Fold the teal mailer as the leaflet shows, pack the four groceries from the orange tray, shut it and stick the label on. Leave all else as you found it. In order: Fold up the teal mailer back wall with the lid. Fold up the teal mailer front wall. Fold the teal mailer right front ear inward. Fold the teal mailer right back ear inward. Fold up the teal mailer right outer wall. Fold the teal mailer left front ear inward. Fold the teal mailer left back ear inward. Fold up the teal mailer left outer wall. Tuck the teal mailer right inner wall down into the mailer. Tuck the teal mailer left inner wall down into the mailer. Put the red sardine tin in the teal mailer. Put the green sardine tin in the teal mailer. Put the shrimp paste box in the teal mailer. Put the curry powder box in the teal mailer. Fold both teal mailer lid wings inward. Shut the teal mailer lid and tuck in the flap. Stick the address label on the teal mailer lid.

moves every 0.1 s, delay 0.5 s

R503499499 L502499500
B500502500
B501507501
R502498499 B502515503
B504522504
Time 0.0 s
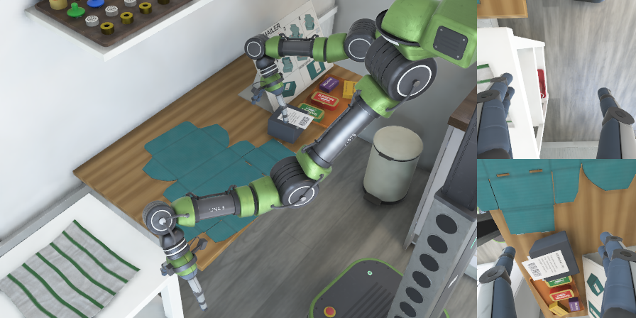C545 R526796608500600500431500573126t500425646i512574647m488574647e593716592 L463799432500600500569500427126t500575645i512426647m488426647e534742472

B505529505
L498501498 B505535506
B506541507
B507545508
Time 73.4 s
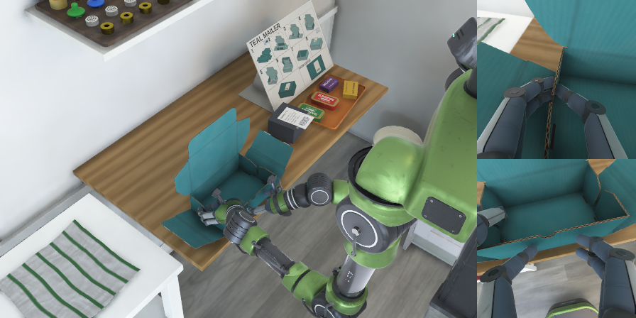C545 R515818520450567555574500567059t500461645i512538646m488538646e641782489 L472821514432555548558501581000t500504645i512491646m488490646e558782410

Rt500498500 Lt500480489m500516494
Rt500498501
hold
hold
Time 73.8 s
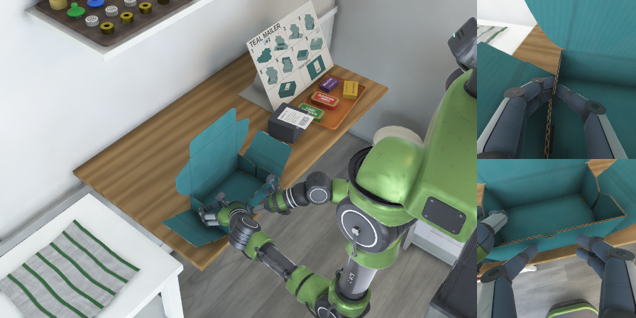C545 R514818520450567555574500567059t500462645i512538646m488538646e640783489 L473821514428548551558500582000t500505645i512491646m488490646e560783409

R507500496 Lt500483491i500513494m500513494
R517500496 Lt500485492i500511495m500512495
R534500511t500501499 L501505501503501505500t500487493i500509496m500510496
R548500530 L500504501t500488494
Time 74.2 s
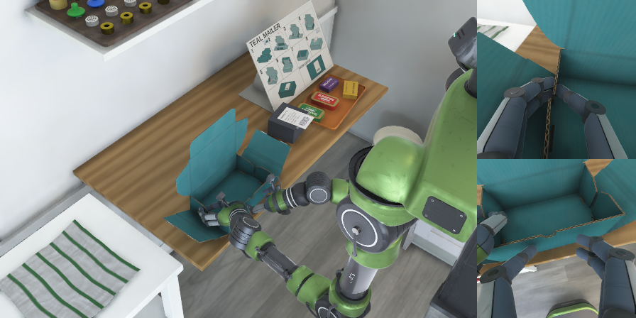C545 R514818520450567555574500567060t500461645i512538646m488538646e640782489 L472822514428548550557500582000t500505645i512491646m488490646e560783409

R556500546498499502500 L500503501504501506500t500489495i500508497m500509497
R557500553495498505500
R551500555491496509500 L500502502504501506500t500490495i500508497m500508497
R544499554487494513500 L499503502504501505500
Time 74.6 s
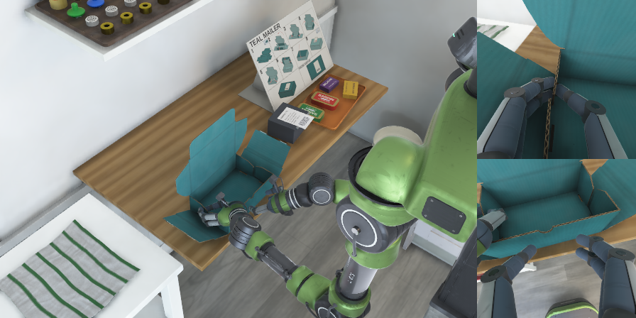C545 R518818520450567555574500567061t500460646i512538646m488538646e643782488 L472822514428549550557500582000t500505645i512491646m488490646e560783409

R539497556485492516500 L499503502i500507496
R539496560484492517500
R540496565487493515500 L500504501503501504500i500507497m500507498
R541497569492496510500
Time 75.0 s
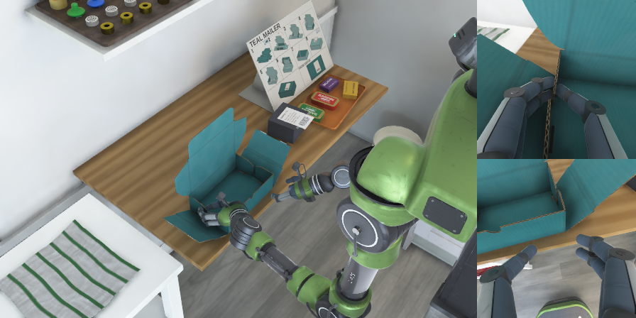C545 R536818535447568552573505568060t500461645i512538646m488538646e654780481 L472821514427547550557500582000t500505645i512490647m488490646e560783408

R535498560496498505500 L500504501
R522499538
R510500517
R502500504500501499500
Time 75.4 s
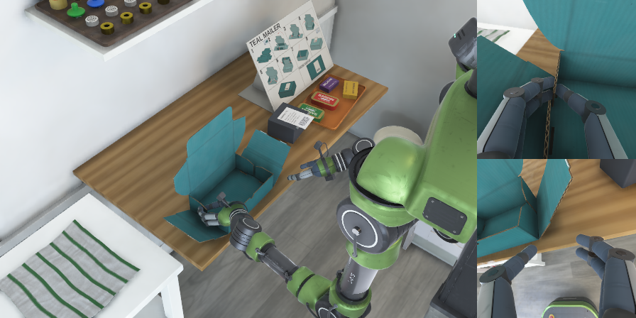C545 R550818553432565534564530571060t500461645i512538646m488538646e646781473 L472821514426545550557500582000t500505645i512490646m488490646e560783408

hold
hold
hold
hold
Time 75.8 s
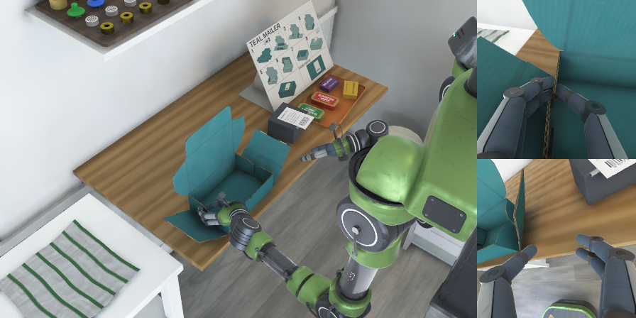C545 R560817571426561528559538571060t500461645i512538646m488538646e636783485 L472821514427545551557500582000t500505645i512490647m488490646e560783408

hold
R499501500
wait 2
R499500499
hold
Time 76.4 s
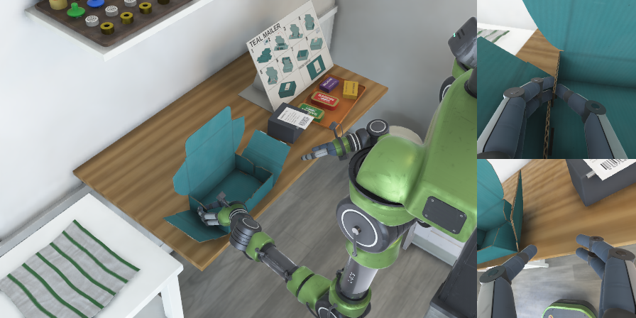C545 R561817572427562529560538571060t500461645i512538646m488538646e636783486 L472821514427545551557500582000t500505645i512490647m488489646e560783408

hold
R497495478501500499500
R493491457502500498500 Lt500486493i500512495m500512496
R480493443505501495500 Lt500481489i500516492m500516493
R468496443508503493500 Lt500480489
R458500445510503491500
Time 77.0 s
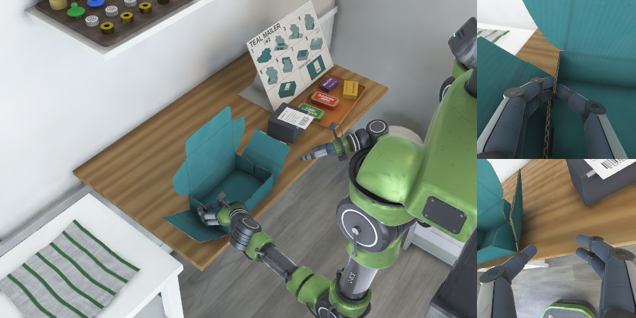C545 R560817572427562529560538571060t500461645i512538646m488538646e636783486 L472821514427545551557500582000t500505645i512490647m488489646e560783408

R455501448511503490500
R453502448511503490500
R453502449511503490500
R451502449511503491500
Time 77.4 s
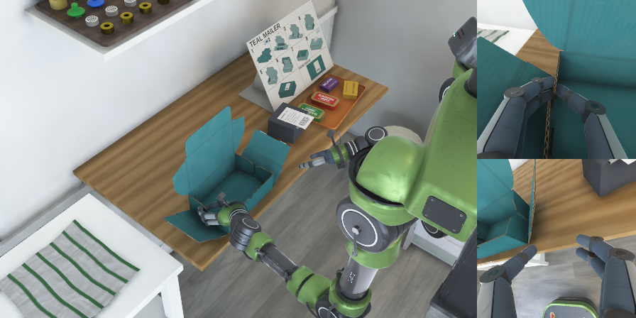C545 R556815559430563532562533571060t500461645i512538646m488538646e640782476 L472821514427545551557500582000t500505645i512491646m488490646e560783408

R449500450511503492500
R445500455508502495500 L500505501501498501500
R445498463 L500506501499496498500
R458498477 L500507501497497494500
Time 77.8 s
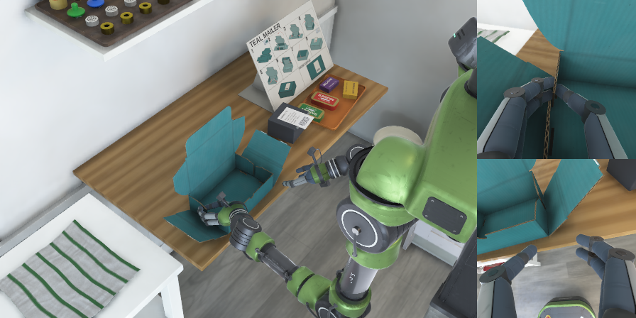C545 R542816541439567543568515572060t500461645i512538646m488538646e651780473 L472821514426545551557500582000t500505645i512491646m488490646e560783408

R476498490500500500500 L500506501495498492500
R489499500 L500505501496499493500
R494498504 L500505500497499495500
R494498505
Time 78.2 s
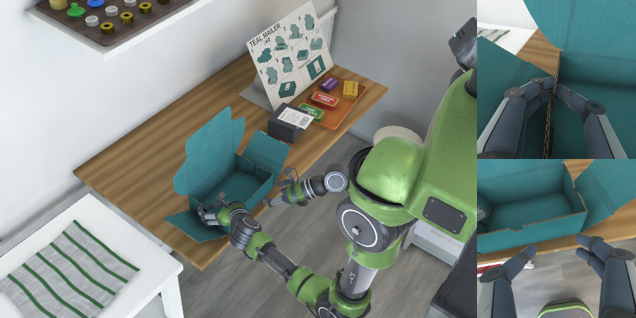C545 R525817525447567553571501570060t500461645i512538646m488538646e651781484 L472821514426546549556500583000t500505645i512491646m488490646e560783409

R494498505
L500505500499500499500
Rt500500501 Lt500481489i500514494m500517492
Rt500499501 L500505499
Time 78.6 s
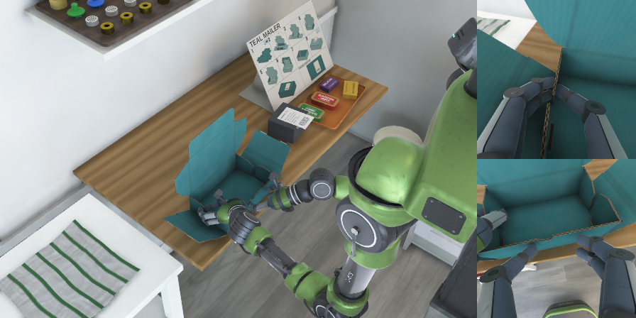C545 R516816522448566553571500570059t500461645i512538646m488538646e642782488 L472822514429554545554500584000t500504645i512491645m488490646e559783410

Rt500498501
hold
L500505499
Rt500497500 L500505499500499500500
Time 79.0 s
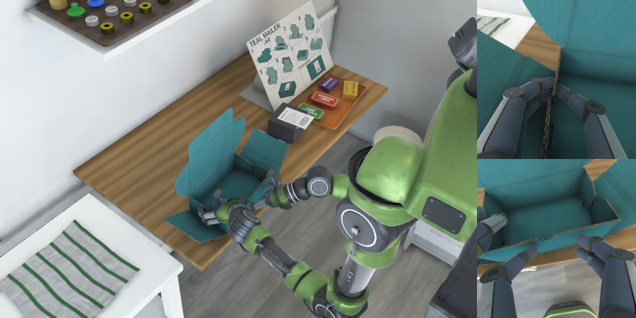C545 R514816523447567553571500570059t500462645i512538646m488538646e640783488 L472822514430555545554500584000t500504645i512491645m488490646e559782410

L501505499502498503500
L502506500504498506500
R499500500 L502506500504499507500
Rt500496500 L502506499504500506500
hold
R503500499 L501507499502500504500
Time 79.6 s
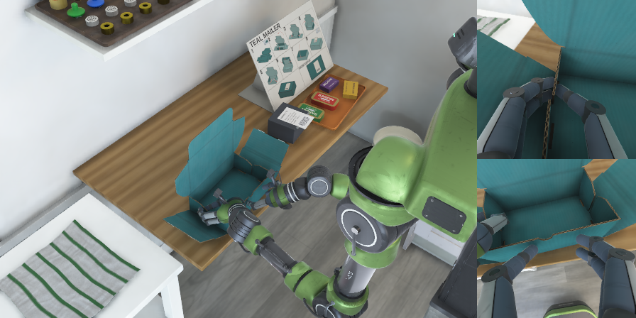C545 R514816523447567553571500570058t500462646i512538646m488538646e640783488 L472822514429555545553500585000t500504645i512491645m488490646e559782410

R509500496
R512500495t500500501
R509500496t500502500
hold
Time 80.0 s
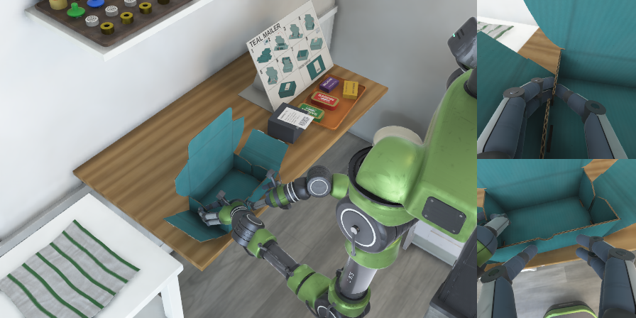C545 R514816523447567553571500570059t500461645i512538646m488538646e640782488 L472821514425548546552500585000t500504644i512490646m488490646e560783409

hold
hold
R519500518 L502506500503500504500t500482490i500514494m500515493
R538500536 L501505500503500505500t500485492i500512495m500513494
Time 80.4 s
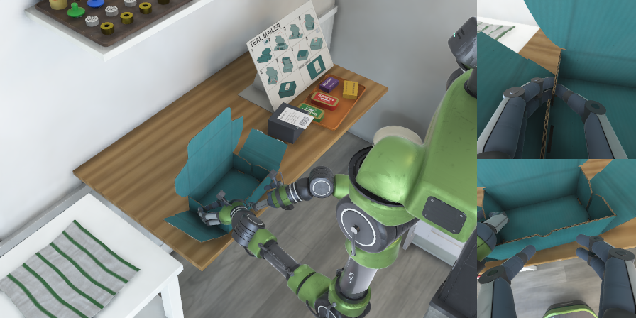C545 R516816522447566553571501570062t500458646i512538646m488538646e643782488 L472821514425548545551500586000t500504644i512491646m488490646e560783409

R552501552498499501500 L501504501503500506500t500487493i500510496m500512495
R553501557495497504500 L501503501t500488494i500509496m500511496
R547502560490494508500 L501503502504501506500t500489495i500509497m500510496
R539502560486492513500 L500503502i500508497m500509496
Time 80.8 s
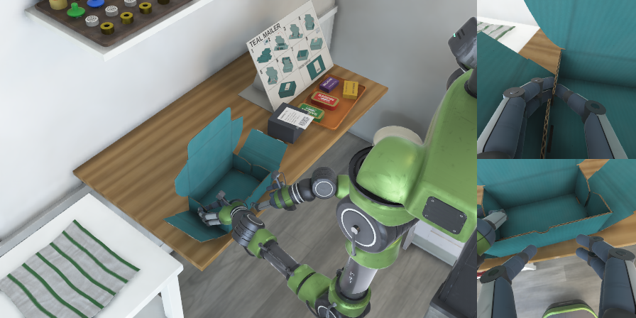C545 R518816522447566553571500570060t500460645i512538646m488538646e644782488 L472821514425548545551500586000t500504644i512491646m488490646e560783409

R535502563483490516500 L500503501t500490495
R535501568482490517500 Lm500509497
R536500572486492514500 Lt500490495i500507497m500508497
R536499574491495508500
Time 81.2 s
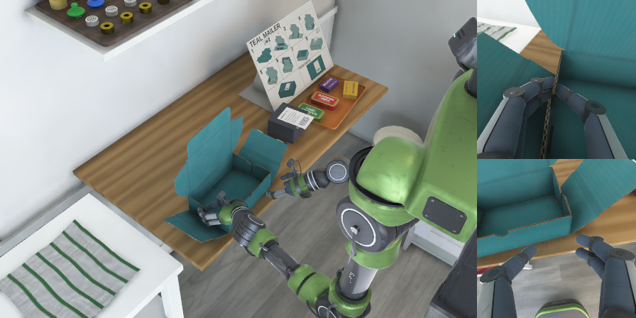C545 R532816537446567550570503571060t500460645i512538646m488538646e651781481 L472821514424547544550501586000t500505645i512490646m488489647e560783409

R528499558 L501504501
R517499534
R506500513
Lt500491496
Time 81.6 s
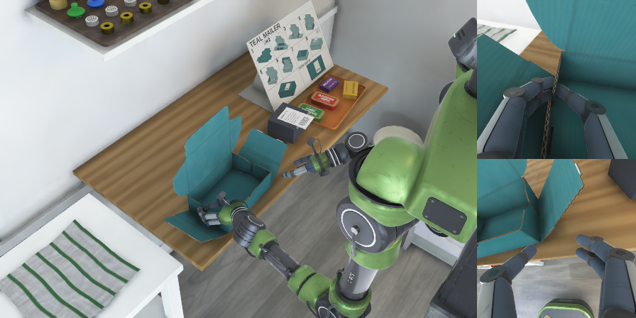C545 R545817557431565531559528576060t500460645i512538646m488538646e640782481 L472821514423546545550500586000t500505645i512490646m488489646e560783409

hold
hold
R488502505489498504500 Lt500489495i500508497m500509497
R476504510479496508500 Lt500485492i500511495m500512495
